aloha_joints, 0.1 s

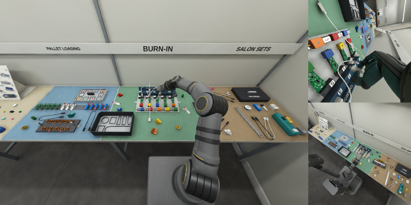R joints 19 47 31 74 27 38 -122, 643 112 134, 53 0 -85, 0 100 -1, 4, tips 15 26 90, 15 48 92, 6 38 53. Torso joints 548. Base. Head 0 48. Camera 19 159 699, 67 0 -74, 0 -100 0
[0.329, 0.827, 0.537, 1.299, 0.473, 0.655, -2.126, 0.05, 0.015, 0.026, 0.090, 0.015, 0.048, 0.092, 0.006, 0.038, 0.053, 0.548, 0.000, 0.000, 0.000, 0.000, 0.839]

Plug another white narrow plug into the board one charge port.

[0.238, 1.034, 0.519, 1.041, 0.439, 0.632, -2.158, 0.00, 0.017, 0.042, 0.083, 0.019, 0.033, 0.082, 0.006, 0.038, 0.053, 0.548, 0.000, 0.000, 0.000, -0.001, 0.839]
